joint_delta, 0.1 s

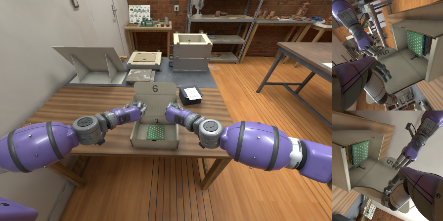R joints 91 30 -96 101 -27 -25 16, 579 79 918, 95 19 -26, -20 98 0, 0, tips 16 28 124, 22 43 123, 6 42 123, -10 43 56. L joints 37 67 -38 117 -29 -14 8, 544 245 919, 95 19 -26, -20 98 0, 42, tips 15 -9 124, 24 -67 125, 6 -66 125, -10 -40 66. Torso joints 424. Base. Head 14 45. Camera 168 19 1308, 69 17 -71, 23 -97 0

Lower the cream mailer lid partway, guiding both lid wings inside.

R499499501499499501501500t502509498i499499500m499496498r500499500 L492502509500496503504495t500498500i500504500m500505500r500500500
